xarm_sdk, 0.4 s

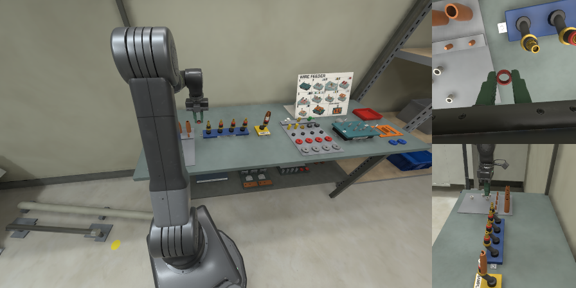R 516 -278 157, 0 1 -100, -45 -89 0, 22. Base. Camera -97 -41 620, 62 -35 -70, -49 -87 0
arm.set_servo_cartesian([515.6, -278.0, 156.6, -179.8, 0.3, -26.6])
arm.set_gripper_position(171)
base.move(0.0, 0.0, 0.0)

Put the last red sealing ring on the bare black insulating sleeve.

arm.set_servo_cartesian([522.5, -337.9, 149.7, -180.0, 0.2, -31.8])
arm.set_gripper_position(0)
base.move(0.0, 0.1, 0.0)
